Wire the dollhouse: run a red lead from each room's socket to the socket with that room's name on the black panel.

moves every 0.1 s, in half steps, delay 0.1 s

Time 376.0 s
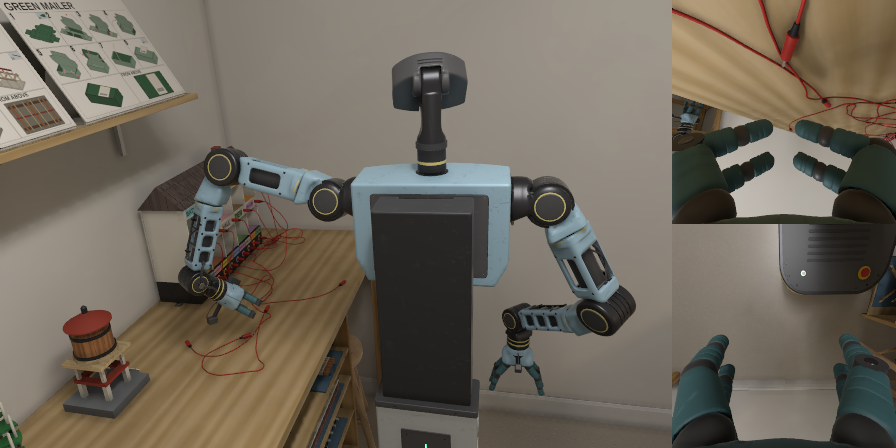C521 R607756566500600500404500528112t519434631i519566631m481566631r481434631e633662506 L426690586557569546437500578018t519517609i519483609m481483609r481517609e427582571

L470526477499538501500
L476522485499530501500
L483516489499520501500
hold
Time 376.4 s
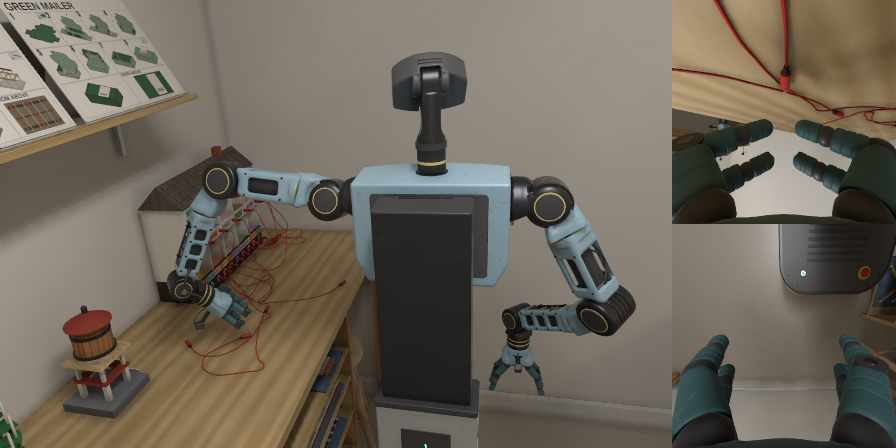C521 R607756566500600500404500528112t519434631i519566631m481566631r481434631e633662506 L421694582565569532455501589018t519517609i519483609m481483609r481517609e425590571

L498502496501504501500
L500500497501502501500
hold
hold
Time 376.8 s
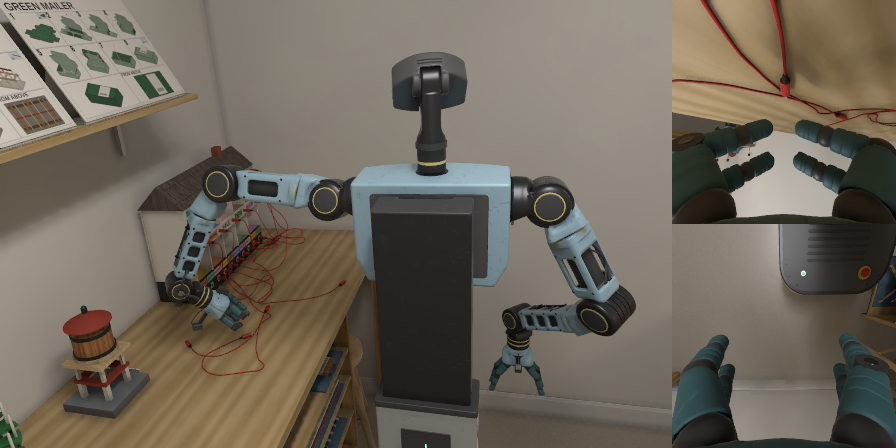C521 R607756566500600500404500528112t519434631i519566631m481566631r481434631e633662506 L420695581566569530458500591018t519517609i519483609m481483609r481517609e424592570

hold
L501526501500496500500
L503554503
L503568503501494501500
L503560503
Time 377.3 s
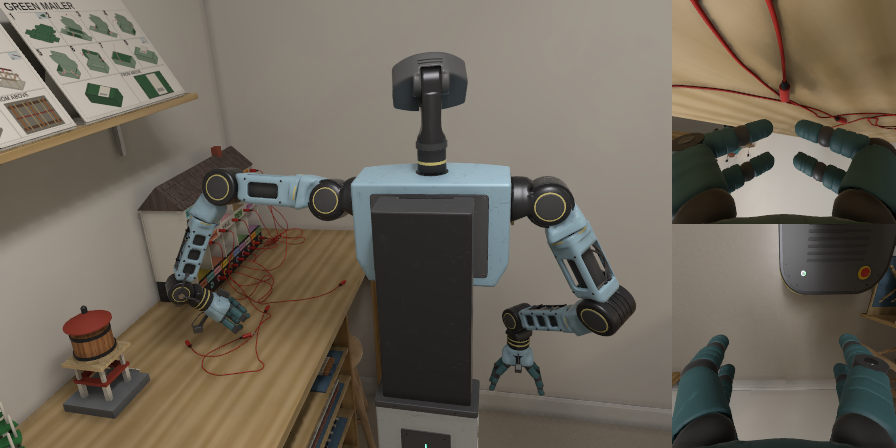C521 R607756566500600500404500528112t519434631i519566631m481566631r481434631e633662506 L420699581565569531457501590018t519517609i519483609m481483609r481517609e424596570

L501542501500496503500
L503528500
hold
hold
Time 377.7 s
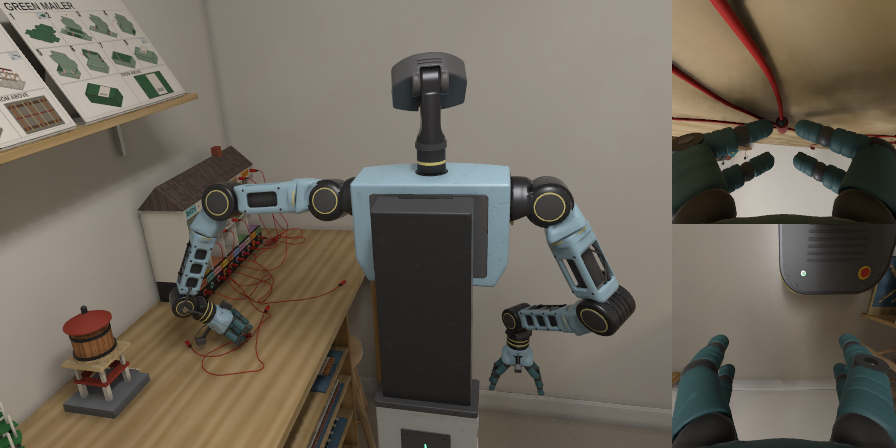C521 R607756566500600500404500528112t519434631i519566631m481566631r481434631e633662506 L420707582564569532455500589018t519517609i519483609m481483609r481517609e423603568

hold
Lt500495500i500505500m500505500r500495500
hold
Lt500495500
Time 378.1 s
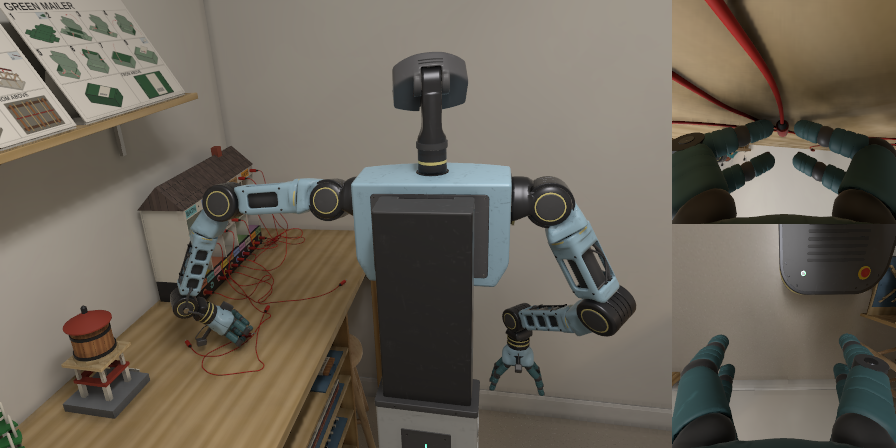C521 R607756566500600500404500528112t519434631i519566631m481566631r481434631e633662506 L420708582564570532455500589014t519515609i519484609m481485609r481515609e423603568

L501502499t500495500i500505500m500505500r500495500
Lt500495500i500505500m500505500r500495500
Lr500495500
Lt500496500i500504500m500505500r500495500
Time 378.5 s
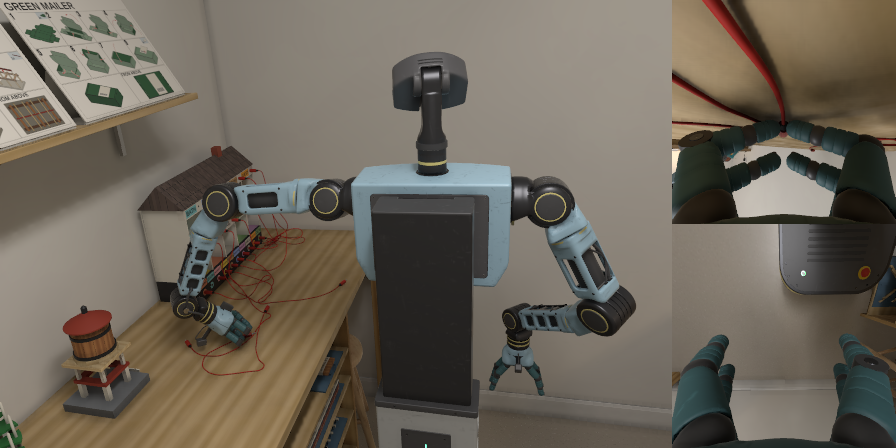C521 R607756566500600500404500528112t519434631i519566631m481566631r481434631e633662506 L420708582564570532455500589003t519509609i519490608m481490609r481510609e423603568

Lt500501500i500499500m500505500r500495500
Lt500499499i500501499m500501499r500499499
Lt500497498i500505497m500503497r500496497
Lt500495497i500508495m500506494r500493494
Lt500494496i500509494m500508493r500492493
L501500499i500510494m500507494
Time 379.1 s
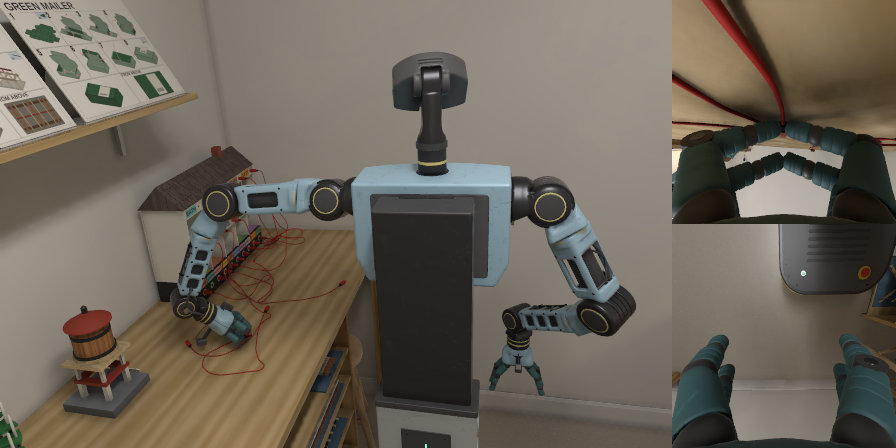C521 R607756566500600500404500528112t519434631i519566631m481566631r481434631e633662506 L420708582564570532455500589002t519508608i519490608m481494608r481505608e423603568

L501494499m500507495
L501484499
L501470499t500495497i500508495m500505497r500495496
L501456499t500497498i500505497m500503499r500498498
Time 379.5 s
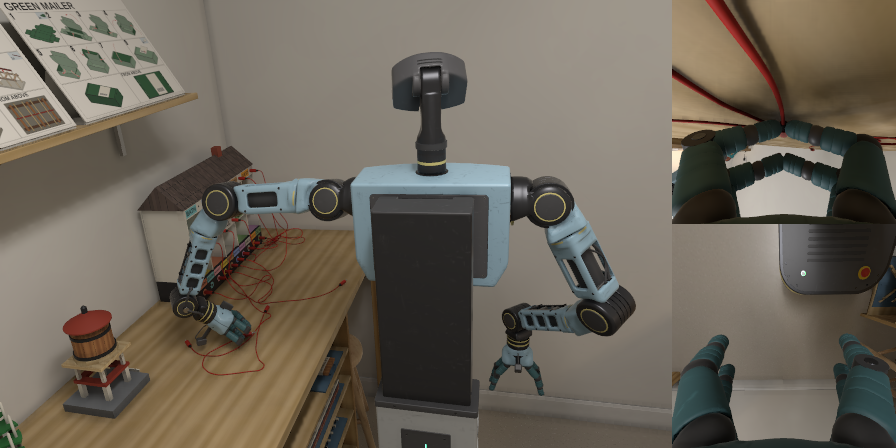C521 R607756566500600500404500528112t519434631i519566631m481566631r481434631e633662506 L420707582564570532455500589002t519508609i519490609m481494607r481505607e423603568

L503450497i500504497m500502499r500499499
L503450497
L501466499501500499500
hold
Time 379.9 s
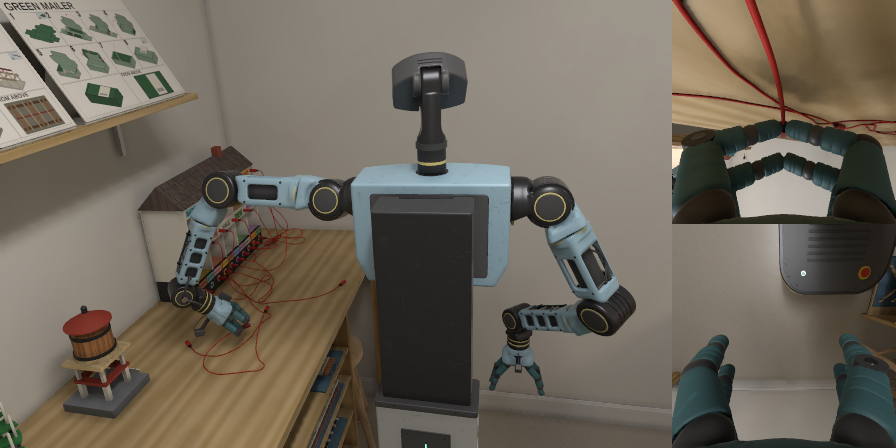C521 R607756566500600500404500528112t519434631i519566631m481566631r481434631e633662506 L420699582564570532455500589002t519509609i519490609m481494608r481506608e424596570

L501494499
hold
hold
L502494504500492500500i500505497m500503498r500496498
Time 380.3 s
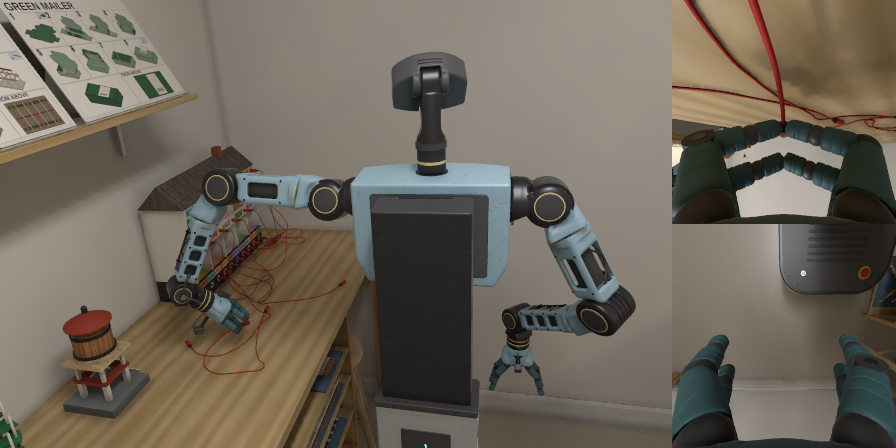C521 R607756566500600500404500528112t519434631i519566631m481566631r481434631e633662506 L420698582564569533455500589002t519509609i519490609m481494608r481506608e424594570

L503492511500482500500t500494496i500509494m500506495r500493495
L505486518501470499500t500493495i500510492m500508494r500492493
L506484525501460499500i500511492r500492494
L508480529503456497500
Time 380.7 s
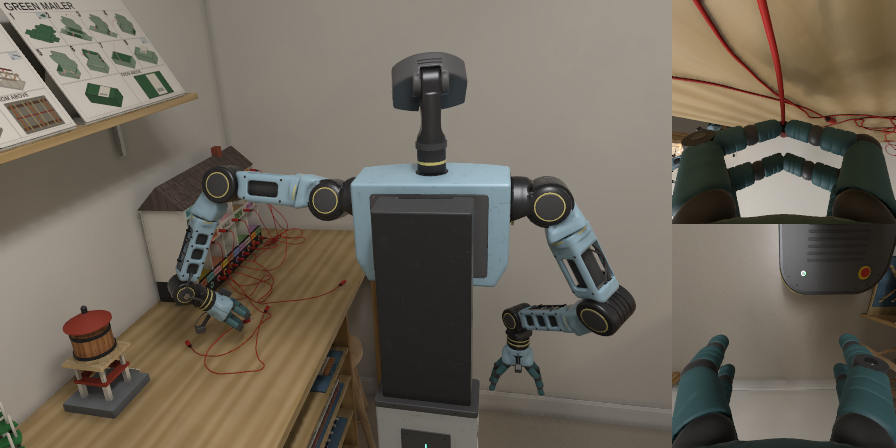C521 R607756566500600500404500528112t519434631i519566631m481566631r481434631e633662506 L420697584560569540445500584002t519508609i519490609m481494607r481505607e424593570

L508480532503454497500
L508480535503452497500
L510478539503452497500
L510478542503452497500
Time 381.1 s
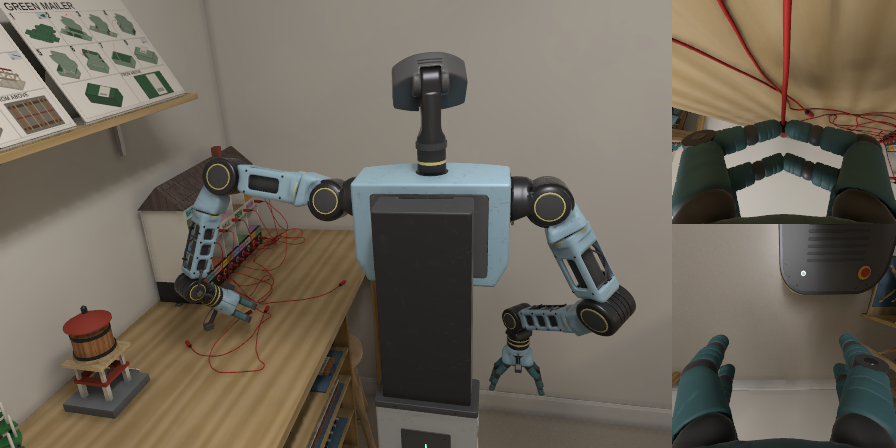C521 R607756566500600500404500528112t519434631i519566631m481566631r481434631e633662506 L421694590549568555425500566002t519508609i519490609m481494607r481505607e425588571

L513476542504454498500
L513478542504454498500
L513476545503454500500
L513478545503452500500
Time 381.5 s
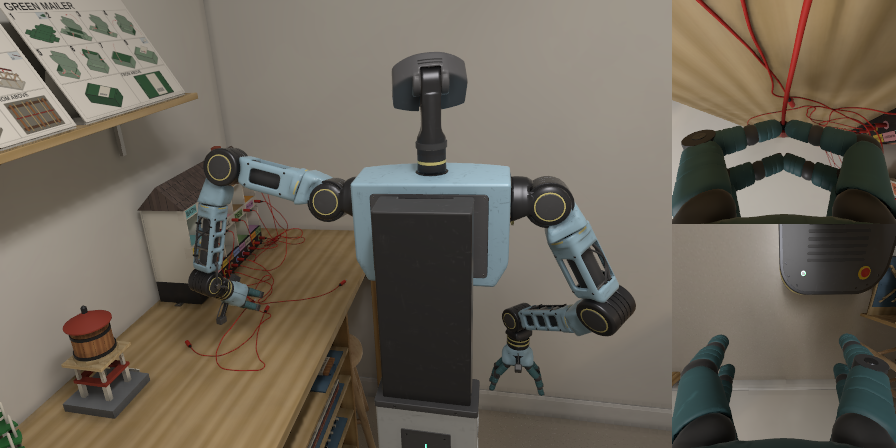C521 R607756566500600500404500528112t519434631i519566631m481566631r481434631e633662506 L422690598533566568410500544002t519508609i519490609m481494607r481505607e427582571

L514478546504452498500
L514478546504452498500
L514478546504454498500
L514478546503454500500
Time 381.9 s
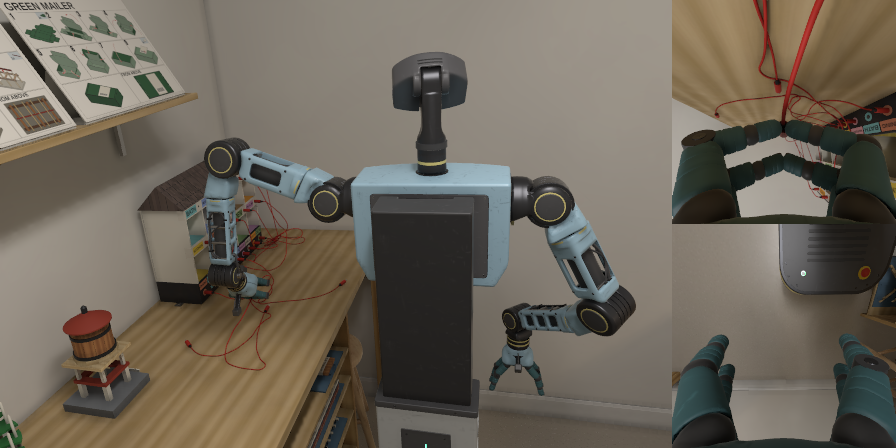C521 R607756566500600500404500528112t519434631i519566631m481566631r481434631e633662506 L424687606513565575401500517002t519508609i519490609m481494607r481505607e429576570

L514478546503454500500
L514480546503452500500
L514480546503452500500
L513482545503452500500
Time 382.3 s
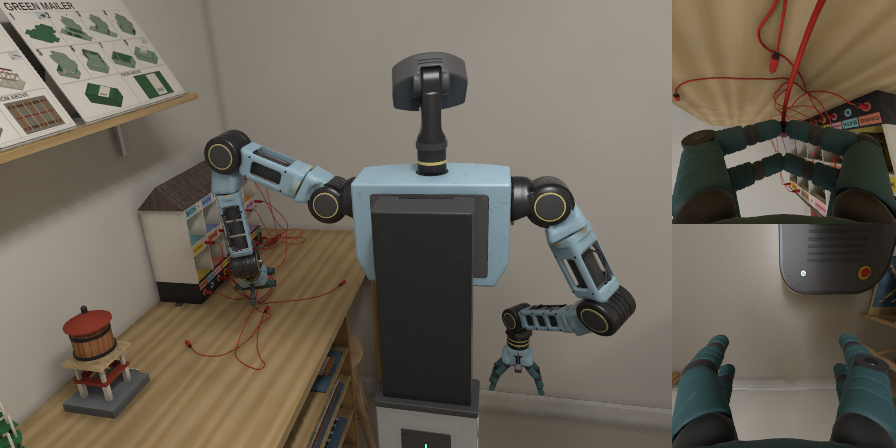C521 R607756566500600500404500528112t519434631i519566631m481566631r481434631e633662506 L425683614492564577400500490002t519508609i519490609m481494607r481505607e430572568

L513482545504454501500
L514484543504454501500
L513486542504452501500
L514488541503452500500
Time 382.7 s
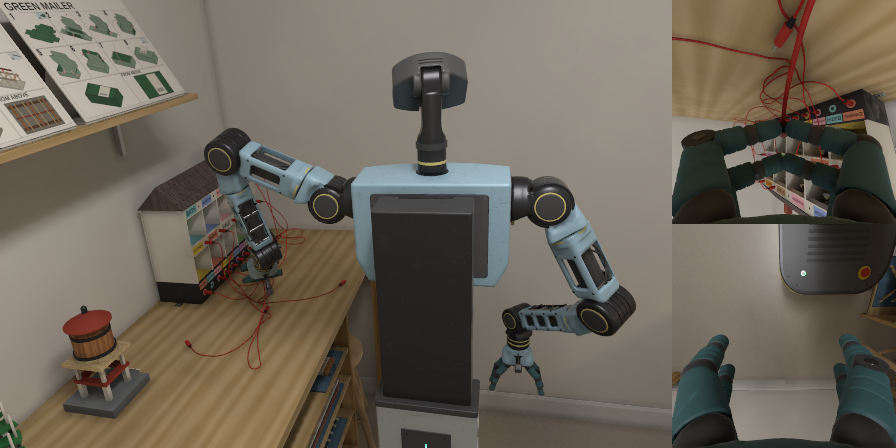C521 R607756566500600500404500528112t519434631i519566631m481566631r481434631e633662506 L427681622472562573407500464002t519508609i519490609m481494607r481505607e430572568

L511490538501452501500
L512490536501452501500
L510492537503452503500
L509492534503452503500
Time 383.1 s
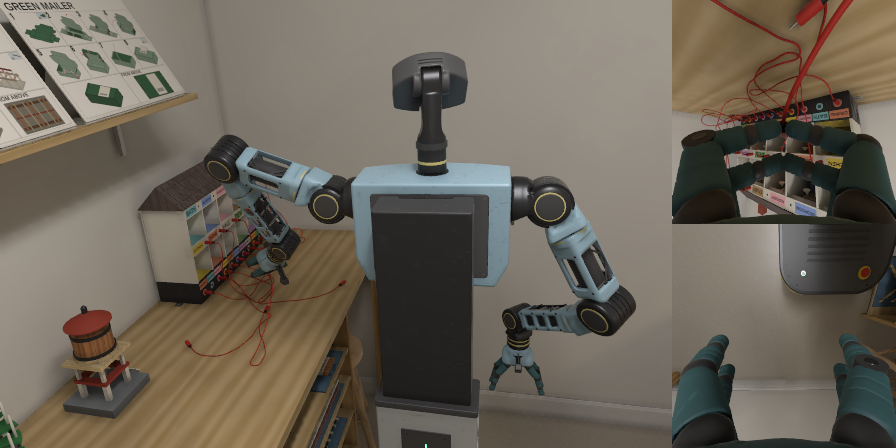C521 R607756566500600500404500528112t519434631i519566631m481566631r481434631e633662506 L428679629453561564420500440002t519508609i519490609m481494607r481505607e428577569

L508496532503452503500
L508498529501452501500
L509500528501452501500t500492495i500512491m500509494r500491494
L509500525503454503500t500493495i500511491m500507494r500492494
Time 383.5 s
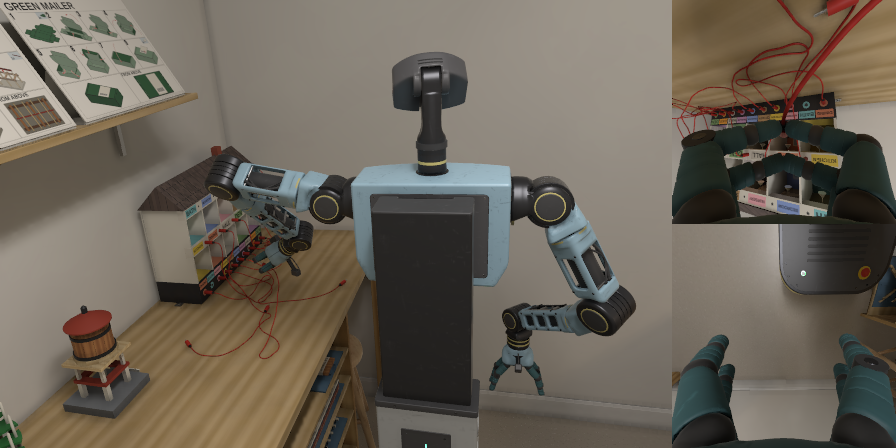C521 R607756566500600500404500528112t519434631i519566631m481566631r481434631e633662506 L429678634436559549439500421002t519508609i519490609m481494607r481505607e425589571

L508504521503454503500
L505504518503458503500i500511492
L505506513501462501500t500492494i500513490m500509493r500490492
L503504508500472503500i500512490r500491492
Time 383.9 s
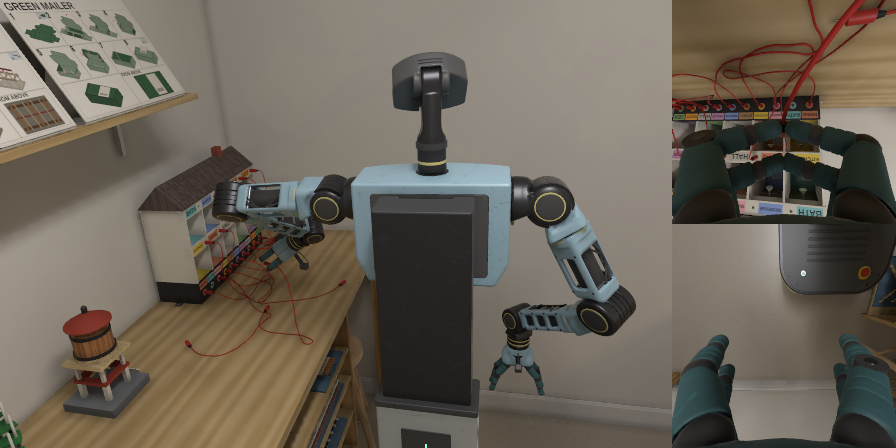C521 R607756566500600500404500528112t519434631i519566631m481566631r481434631e633662506 L430679638425558531461500408002t519508609i519490609m481494607r481505607e425606573

L504504504500480503500t500493495i500511492m500507495r500492494
hold
L501500499501494501500
hold
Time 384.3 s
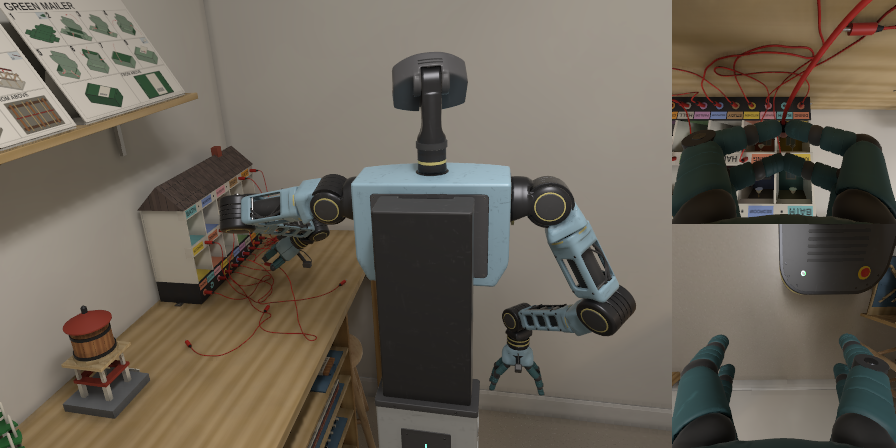C521 R607756566500600500404500528112t519434631i519566631m481566631r481434631e633662506 L430680639421558522472499404002t519508609i519490609m481494607r481505607e427615575

hold
hold
L493530499498502493500
L486560500495504485500
L472584504494506478500
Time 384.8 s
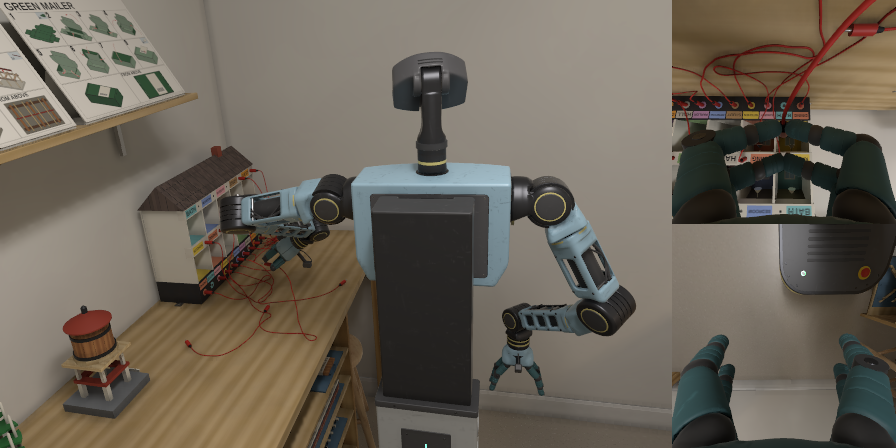C521 R607756566500600500404500528112t519434631i519566631m481566631r481434631e633662506 L430681639421558522473500404002t519508609i519490609m481494607r481505607e427616575

L459586508492506476500t500492494i500513489m500510492r500491492
L442576512495504479500t500490492i500515487m500511490r500489490
L430560516497504483500t500489491i500517485m500513488r500487488
L417540521498502487500t500488490i500518483m500515487r500485486
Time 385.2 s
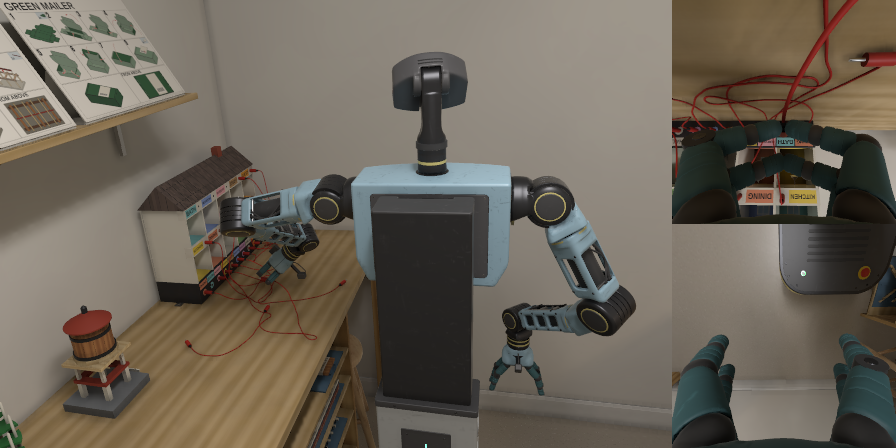C521 R607756566500600500404500528112t519434631i519566631m481566631r481434631e633662506 L424695641430568521470499404002t519508609i519490609m481495607r481505607e427617574

L409522524t500487488i500520480m500516485r500484484
L405508525t500486488i500520479m500516484r500483483
L402502525
L402500525m500516484
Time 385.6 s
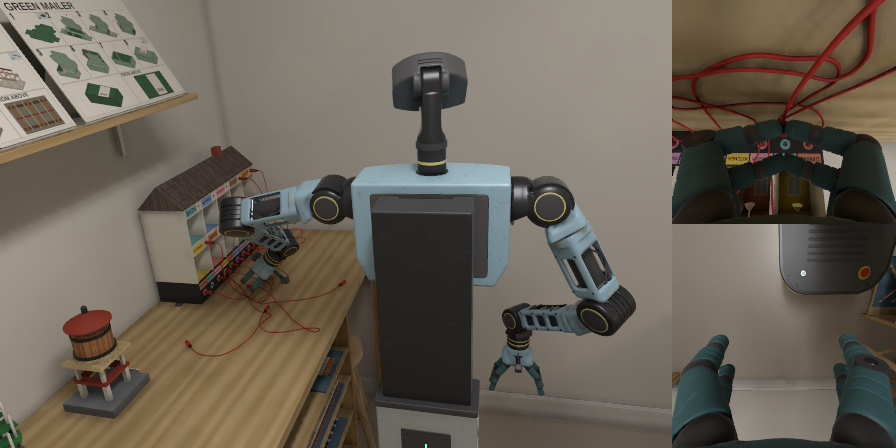C521 R607756566500600500404500528112t519434631i519566631m481566631r481434631e633662506 L409701644434572521470500405002t519508609i519490609m481495607r481504607e427616574

L403498527
L414498524
L430498519
L449498513
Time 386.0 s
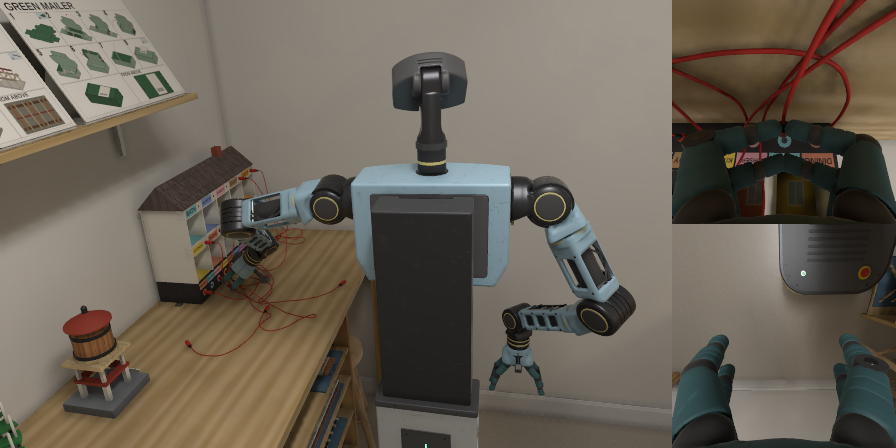C521 R607756566500600500404500528112t519434631i519566631m481566631r481434631e633662506 L393702649434572521470500405002t519508609i519490609m481495607r481504607e428618575

L465496508
L480496503
Lt500488490i500518484m500514488r500486487
Lt500490493i500514489m500510492r500490492
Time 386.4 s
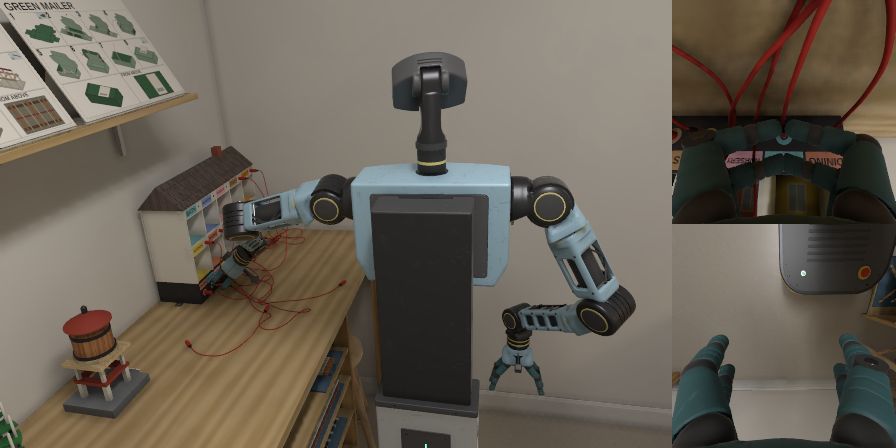C521 R607756566500600500404500528112t519434631i519566631m481566631r481434631e633662506 L386702651434572521470500405002t519508609i519490609m481495607r481504607e429620575

Lt500493495i500511492m500507495r500493495
L501498499
Lr500492494
hold
L499498499
L494498500
L490498502
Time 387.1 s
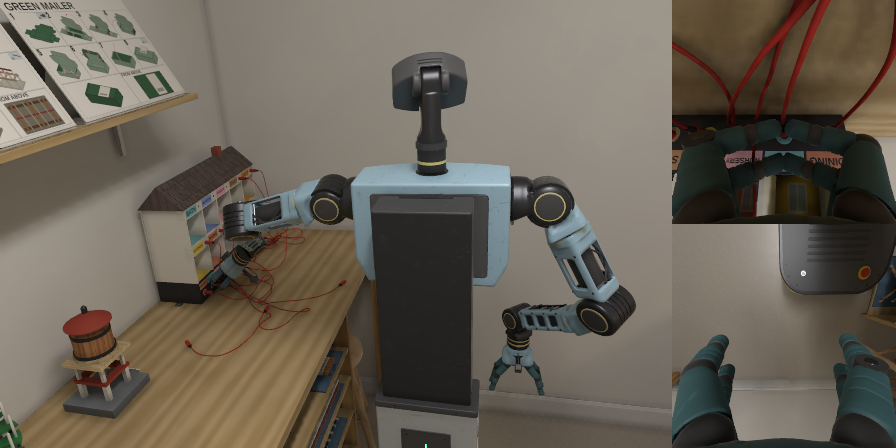C521 R607756566500600500404500528112t519434631i519566631m481566631r481434631e633662506 L385702651434572521470500405002t519508609i519490609m481494607r481505608e429621575

L487498502
L487498502
L487498502
L487498502
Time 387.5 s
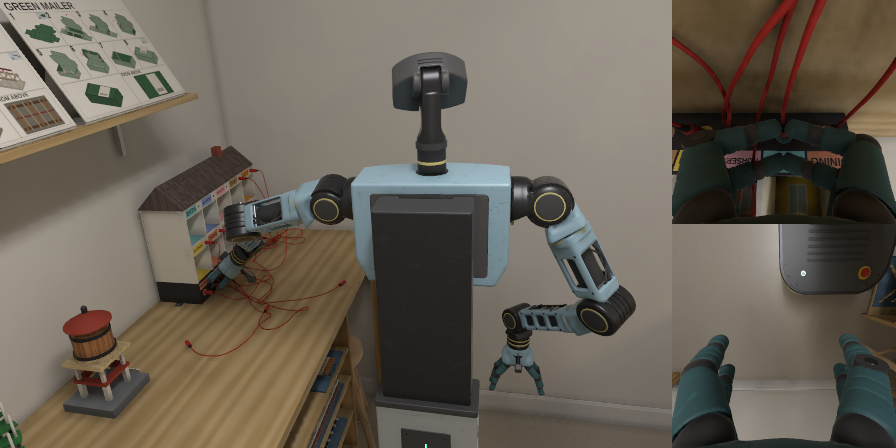C521 R607756566500600500404500528112t519434631i519566631m481566631r481434631e633662506 L383702652434572521470500405002t519508609i519490609m481494607r481505608e429621576

L486498500t500491493i500513489m500510492r500490491
Lt500490492i500515487m500512490r500488489
Lt500489491i500517485m500514488r500486487
Lt500488490i500519483m500515486r500485486
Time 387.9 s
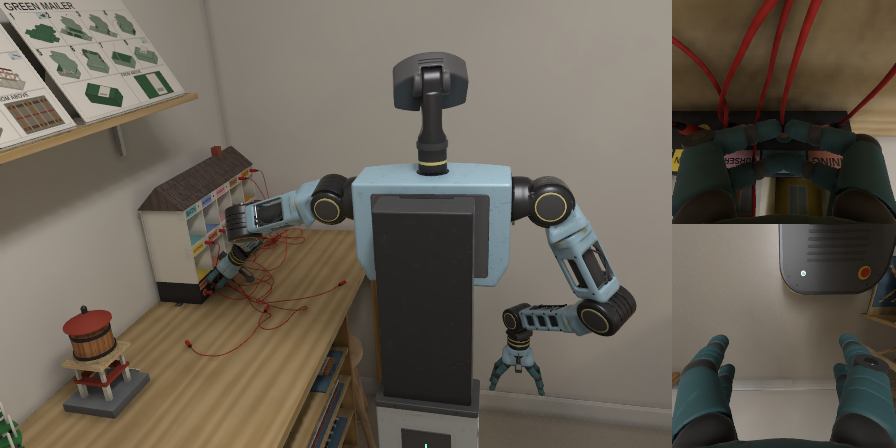C521 R607756566500600500404500528112t519434631i519566631m481566631r481434631e633662506 L382702652434572521470500405002t519508609i519490609m481495607r481505608e430622576

Lt500487488i500520480m500516484r500483483
Lt500486487i500521479m500517483r500483482
L494498500500500503500t500485486i500522477m500518481r500482480
L494498497503500511500t500484485i500523475m500519479r500481478
L494496497506500522500
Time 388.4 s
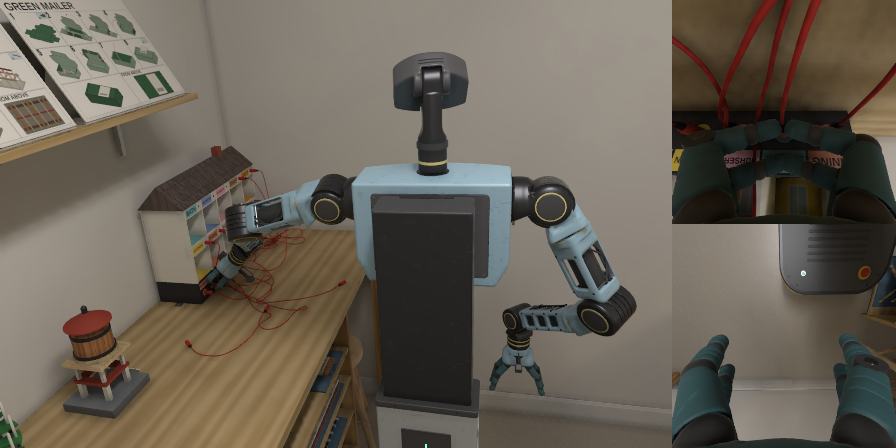C521 R607756566500600500404500528112t519434631i519566631m481566631r481434631e633662506 L382702652434572521469500405002t519508609i519490609m481495607r481504607e430622576

L494496497509500531500
L493494499511500532500
L489496500509500525500
L483498500
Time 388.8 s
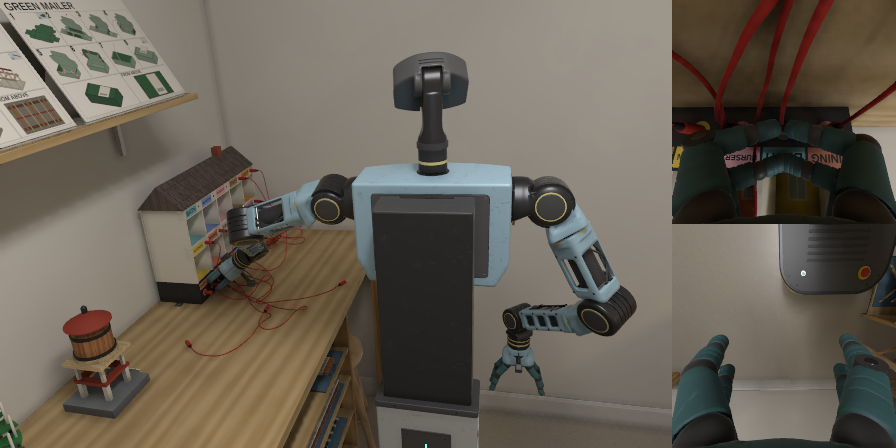C521 R608756566500600500404500528112t519434631i519566631m481566631r481434631e633662506 L382701652425561524469500405002t519508608i519490609m481495607r481504607e431625576

L480500501
L476500502
L476502502
L480502501
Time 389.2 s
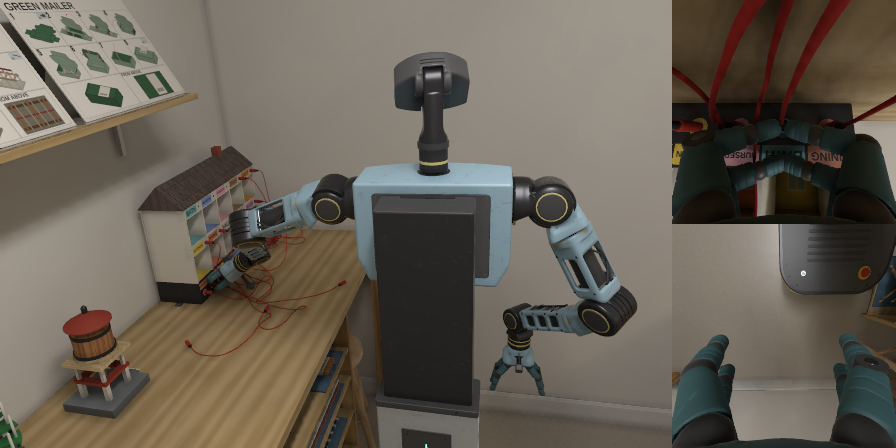C521 R608756566500600500404500528112t519434631i519566631m481566631r481434631e633662506 L381701653421556525469500405002t519508608i519490609m481495607r481504607e431626576

L479500502
L479498502
hold
hold
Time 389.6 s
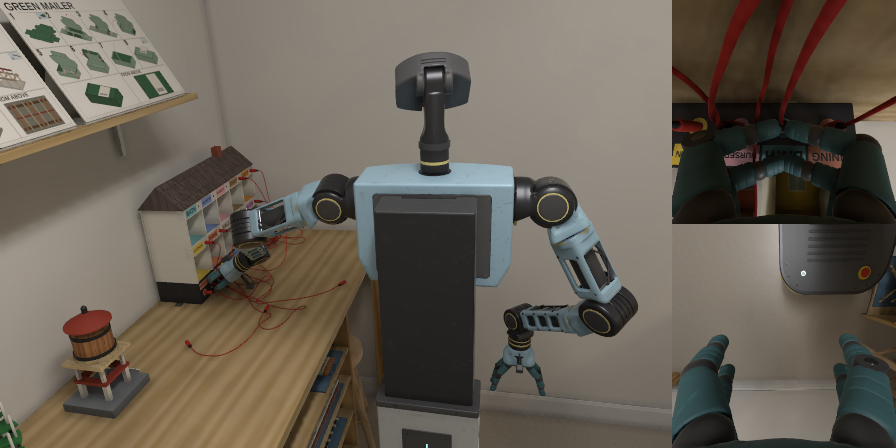C521 R608757565500600500404500528112t519434631i519566631m481566631r481434631e633662506 L381701653422557526469500405002t519508608i519490609m481495607r481504607e432627576

L491498497
L503496497m500519480r500481479
L506496497t500490490i500518482m500513487r500487486
Lt500500497i500505493m500500497r500500496
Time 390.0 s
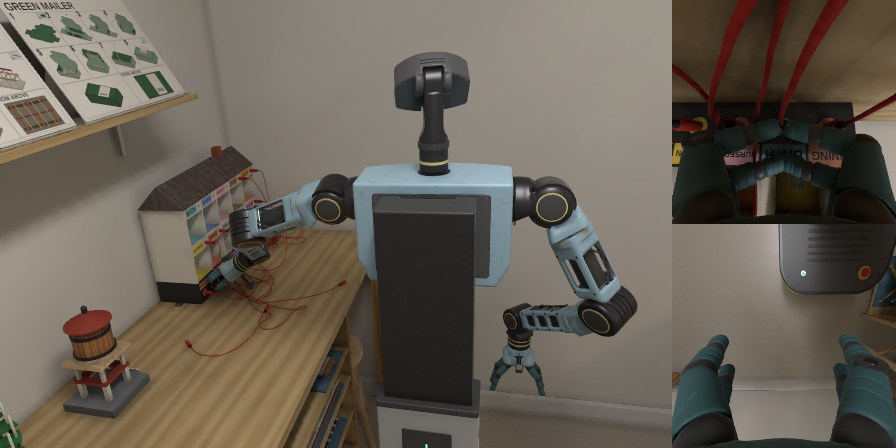C521 R608756566500600500404500528112t519434631i519566631m481566631r481434631e633662506 L381701653421556526469500405002t519508608i519490609m481495607r481504607e431626576

Lt500508501i500494499m500489502r500511502
Lt500509501i500492500m500488502r500512502
Lt500509502i500491502m500490503
Lt500504501i500495502
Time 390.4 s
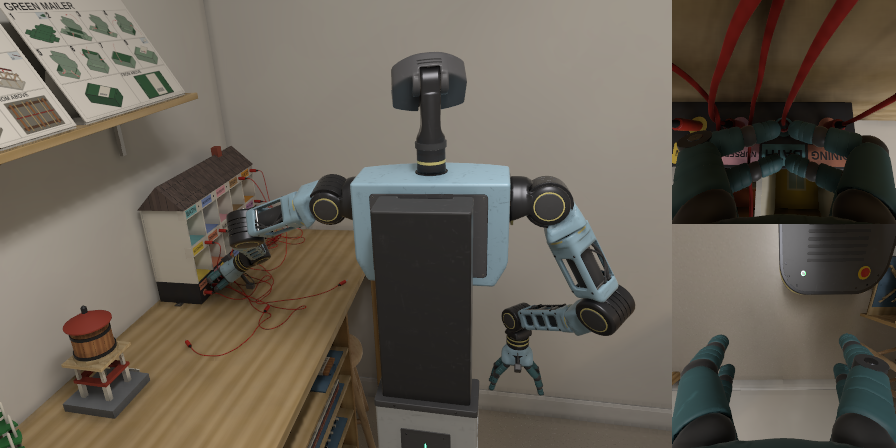C521 R607756566500600500404500528112t519434631i519566631m481566631r481434631e633662506 L381701652421556525470500405010t519513608i519487608m481489607r481511608e431626576

Li500498501
L503496497
L518488492499500499500
L536480488498498496500
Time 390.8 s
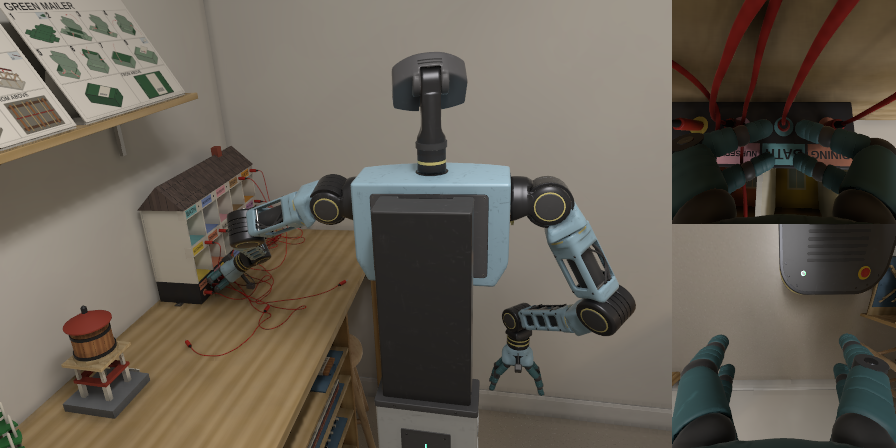C521 R607756566500600500404500528112t519434631i519566631m481566631r481434631e633662506 L381701652421556525469500405019t519517609i519482609m481484609r481517609e431626576

L563472480498498493500
L581468472497496492500
L595472469497498492500
L602478467497498492500
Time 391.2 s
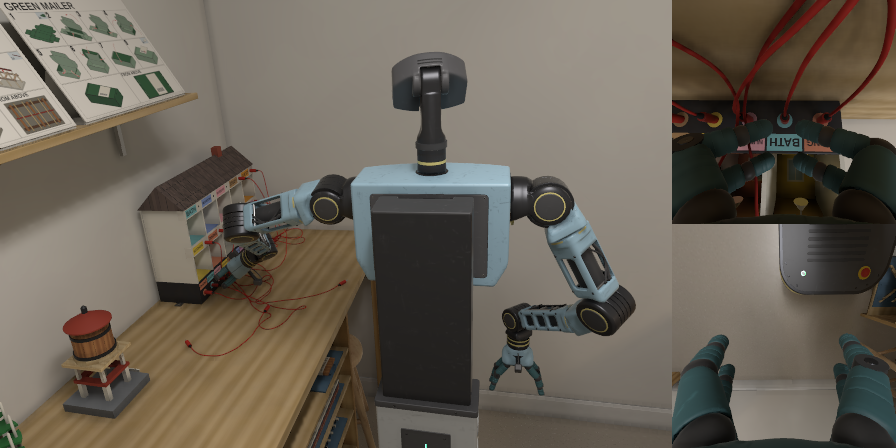C521 R607756566500600500404500528112t519434631i519566631m481566631r481434631e633662506 L390697650423559524470500405019t519517609i519482609m481483609r481517609e428620575

L605486467498498493500
L605490467497496494500
L605492467497496494500
L601492469
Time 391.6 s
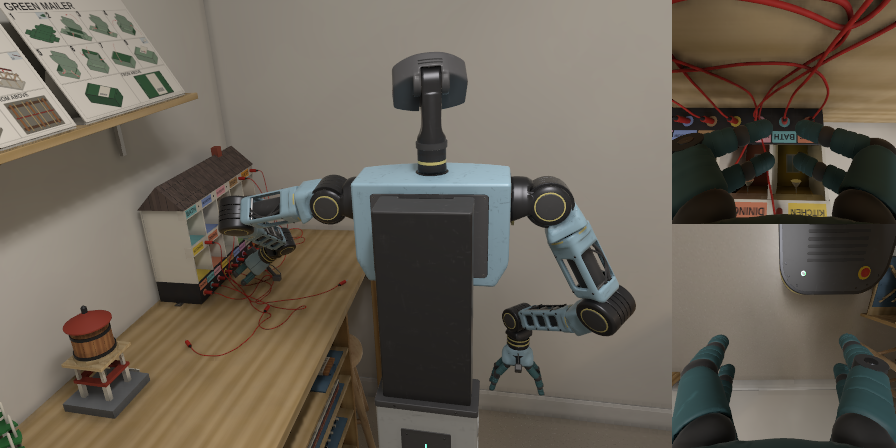C521 R607756566500600500404500528112t519434631i519566631m481566631r481434631e633662506 L406694645425562523471500404019t519517609i519482609m481483609r481517609e427616574

L573494475498498496500
L541496486
hold
hold
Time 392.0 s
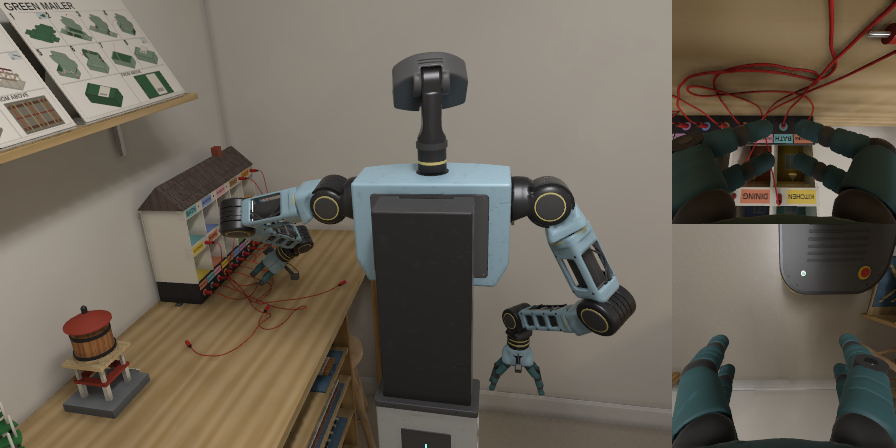C521 R607756566500600500404500528112t519434631i519566631m481566631r481434631e633662506 L419694641426564521472500404019t519517609i519482609m481483609r481517609e427617574

hold
B501500500
B509500500
B522500500
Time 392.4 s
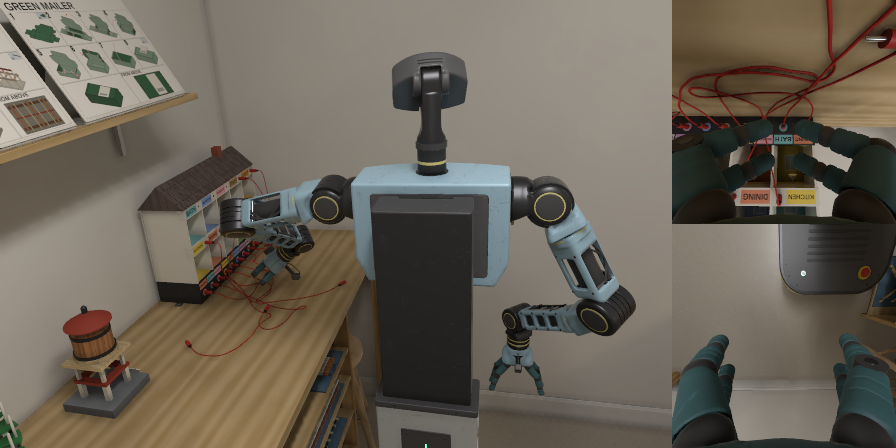C521 R607756566500600500404500528112t519434631i519566631m481566631r481434631e633662506 L420694641426564521472500404019t519517609i519482609m481483609r481517609e427617574

B534500501
B537500501
B531500500
B517500500
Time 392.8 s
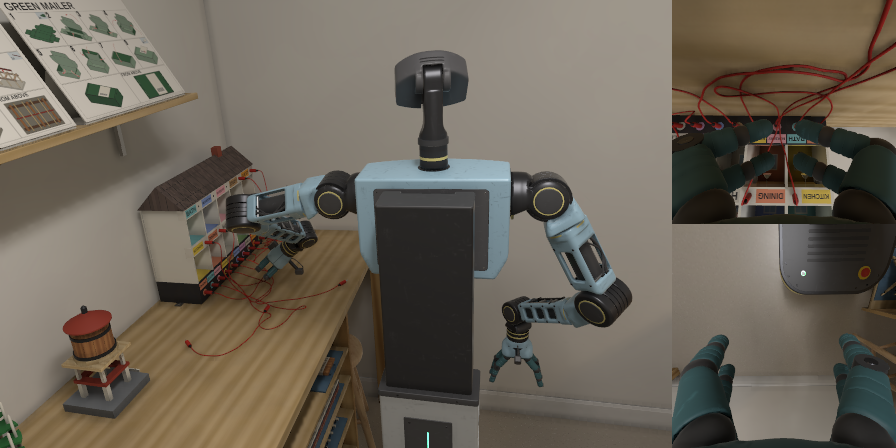C521 R610756577500600500404500527112t519434631i519566631m481566631r481434631e637662517 L423694652426564521473500404019t519517609i519482609m481483609r481517609e430618585

hold
hold
hold
hold
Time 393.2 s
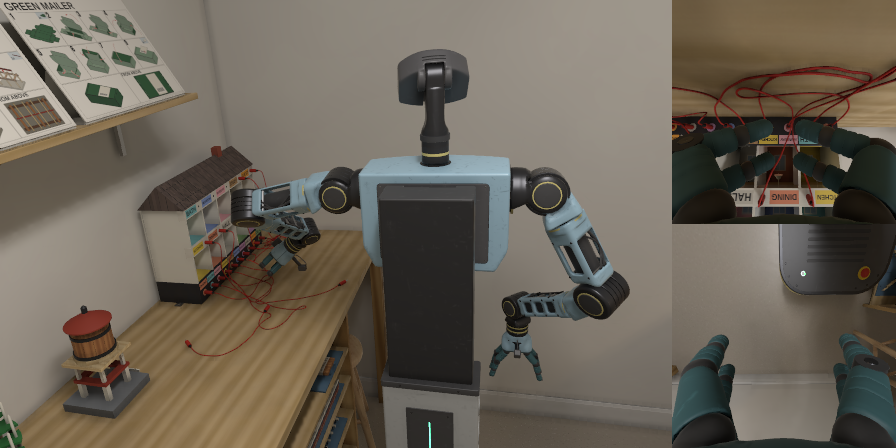C521 R611756581500600500404500527112t519434631i519566631m481566631r481434631e638662521 L424694655426564521473500404019t519517609i519482609m481483609r481517609e431617589

hold
hold
hold
hold
